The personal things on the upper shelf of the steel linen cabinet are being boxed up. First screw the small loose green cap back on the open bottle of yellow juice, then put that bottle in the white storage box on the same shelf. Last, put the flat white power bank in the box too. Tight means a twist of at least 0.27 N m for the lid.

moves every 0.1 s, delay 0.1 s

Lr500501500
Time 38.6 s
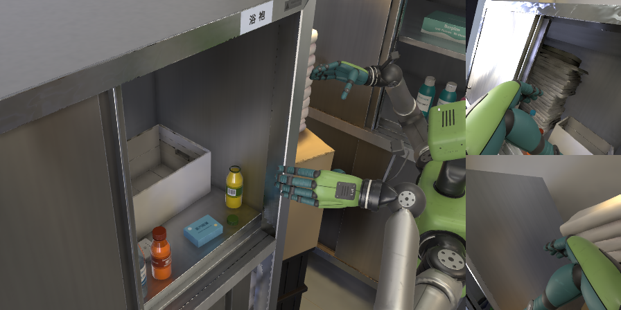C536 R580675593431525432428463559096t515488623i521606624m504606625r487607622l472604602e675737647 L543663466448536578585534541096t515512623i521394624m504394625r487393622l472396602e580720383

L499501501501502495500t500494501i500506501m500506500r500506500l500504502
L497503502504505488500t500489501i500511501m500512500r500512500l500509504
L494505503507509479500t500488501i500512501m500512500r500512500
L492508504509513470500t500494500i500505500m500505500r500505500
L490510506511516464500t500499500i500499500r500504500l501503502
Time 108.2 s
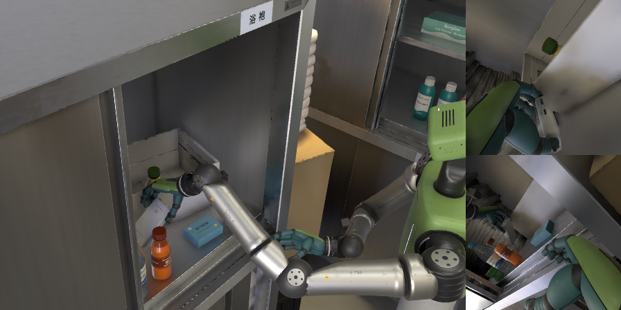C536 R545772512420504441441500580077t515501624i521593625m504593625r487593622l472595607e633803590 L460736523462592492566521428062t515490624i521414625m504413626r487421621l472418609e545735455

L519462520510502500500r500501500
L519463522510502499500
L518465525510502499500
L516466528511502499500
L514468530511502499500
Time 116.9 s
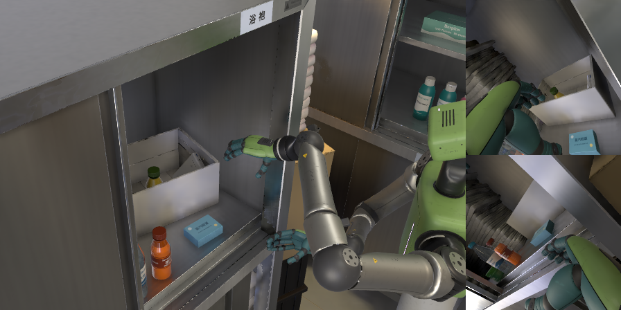C536 R545772512420504441441500581077t515501624i521593625m504593625r487593622l472595607e633803590 L517704530463591521578542454077t515499624i521407625m504407625r487407622l472405607e558691424

hold
hold
hold
hold
hold
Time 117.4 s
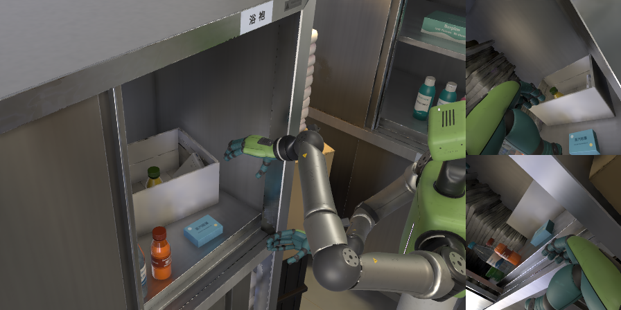C536 R545772512420504441441500581077t515501624i521593625m504593625r487593622l472595607e633803590 L517704530464591521578542453077t515499624i521407625m504407625r487407622l472405607e558691424

hold
hold
hold
hold
hold
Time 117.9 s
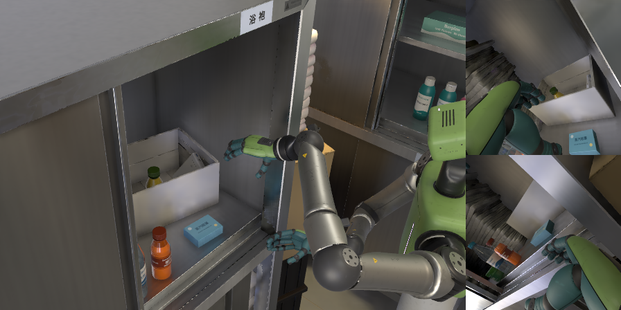C536 R545772512420504441441500581077t515501624i521593625m504593625r487593622l472595607e633803590 L517704530464591521578542453077t515499624i521407625m504407625r487407622l472405607e558691424

done
